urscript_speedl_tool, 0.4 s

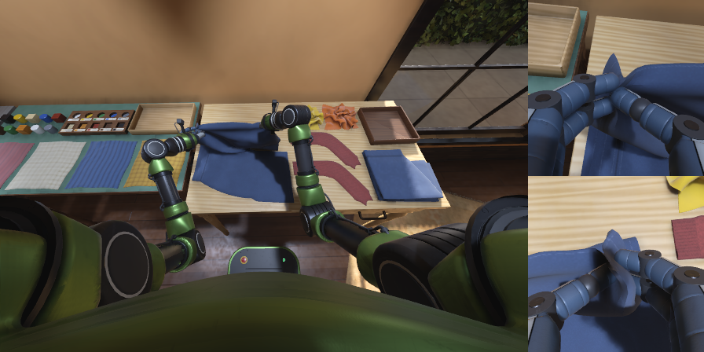R 33 602 569, -1 82 57, 100 0 1, 0, tips 0 -7 141, 12 7 144, -12 8 144. L -306 608 549, -1 50 87, 100 0 1, 0, tips 0 4 141, 12 -6 144, -12 -7 145. Base. Head 0 62. Camera 1565, 0 88 47, 100 0 0

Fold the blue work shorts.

speedl(in_tool([0.012, 0.002, -0.020, 0.00, 0.06, 0.00]), a=5) # right
rq_move(255) # right
set_thumb([0.000, 0.000, 0.000]) # right
set_index([0.000, 0.000, 0.000]) # right
set_middle([0.000, 0.000, 0.000]) # right
speedl(in_tool([0.002, 0.005, -0.001, 0.00, 0.00, 0.00]), a=5) # left
rq_move(255) # left
set_thumb([0.000, 0.000, 0.000]) # left
set_index([0.000, 0.000, 0.000]) # left
set_middle([0.000, 0.000, 0.000]) # left
set_base([0.000, 0.000, 0.000])
set_head([0.00, 0.00])
